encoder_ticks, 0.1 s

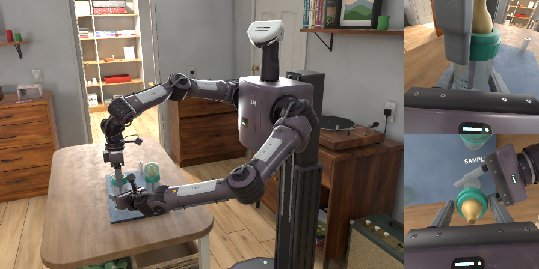R joints 104 -4 -128 38 -77 39 137, 634 -87 140, 0 0 -100, 8 100 0, 68. L joints 58 22 -81 64 -9 26 -124, 637 -98 73, 32 -92 -20, -94 -33 0, 57. Torso joints 681. Base. Camera 739 1116 698, -33 -89 -32, -94 35 -3
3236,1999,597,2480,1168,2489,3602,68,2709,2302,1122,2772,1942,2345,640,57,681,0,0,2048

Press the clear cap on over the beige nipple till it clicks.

3255,2008,598,2507,1175,2487,3556,68,2709,2303,1121,2773,1942,2345,640,47,681,0,0,2048
